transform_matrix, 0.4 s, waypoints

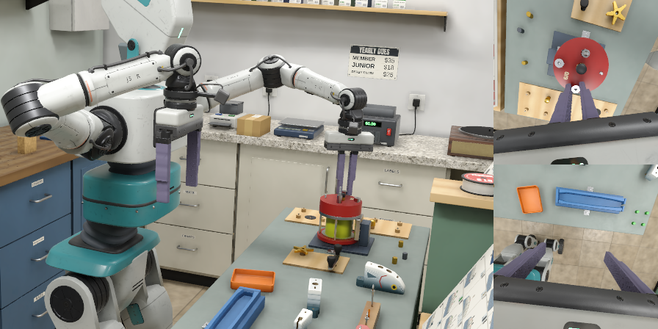R 320 -340 271, 0 0 -100, 0 -100 0, 128. L 548 291 143, 0 0 -100, -91 -41 0, 17. Base. Camera 877 -1585 654, -31 92 -23, 94 33 5
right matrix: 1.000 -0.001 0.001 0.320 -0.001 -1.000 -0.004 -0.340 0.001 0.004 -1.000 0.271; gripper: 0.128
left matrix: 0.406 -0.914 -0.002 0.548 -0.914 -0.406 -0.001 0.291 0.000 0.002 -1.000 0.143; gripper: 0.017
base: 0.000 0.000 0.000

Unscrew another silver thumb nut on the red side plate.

right matrix: 1.000 -0.001 0.001 0.320 -0.001 -1.000 -0.003 -0.340 0.001 0.003 -1.000 0.271
left matrix: 0.492 -0.871 -0.002 0.549 -0.871 -0.492 -0.001 0.290 0.000 0.002 -1.000 0.143; gripper: 0.027
